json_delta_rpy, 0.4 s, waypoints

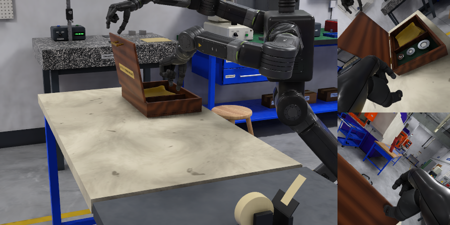R 700 -9 313, 29 32 -90, 61 66 44, 27, tips 15 18 125, 15 76 125, 6 44 75, -10 40 66, -21 39 59. L 409 288 151, 8 -10 -99, -64 76 -12, 18, tips 15 -24 124, 15 -70 125, 6 -44 74, -10 -40 66, -21 -39 59. Base. Camera 202 1924 535, 13 -95 -28, -99 -14 0

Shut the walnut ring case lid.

{"right": {"position": {"x": 6.6, "y": 3.8, "z": -2.9}, "rotation": {"roll": -0.1, "pitch": -0.2, "yaw": 0.0}, "thumb": {"thumb_x": -0.2, "thumb_y": -0.2, "thumb_z": -0.7}, "index": {"index_x": -0.5, "index_y": 0.2, "index_z": 0.2}, "middle": {"middle_x": 0.0, "middle_y": 0.0, "middle_z": 0.1}, "ring": {"ring_x": 0.0, "ring_y": 0.8, "ring_z": 0.0}, "little": {"little_x": 0.3, "little_y": 0.0, "little_z": 0.0}}, "left": {"position": {"x": -0.9, "y": -0.2, "z": 0.8}, "grip": 0.19, "thumb": {"thumb_x": -0.3, "thumb_y": 0.1, "thumb_z": -0.1}, "index": {"index_x": -0.4, "index_y": -0.1, "index_z": -0.1}, "middle": {"middle_x": 0.0, "middle_y": -0.1, "middle_z": 0.2}, "ring": {"ring_x": 0.0, "ring_y": 0.0, "ring_z": 0.2}, "little": {"little_x": 0.6, "little_y": -0.8, "little_z": -0.8}}, "base": {"forward": -0.1, "left": 0.1, "turn_left": 0.0}}
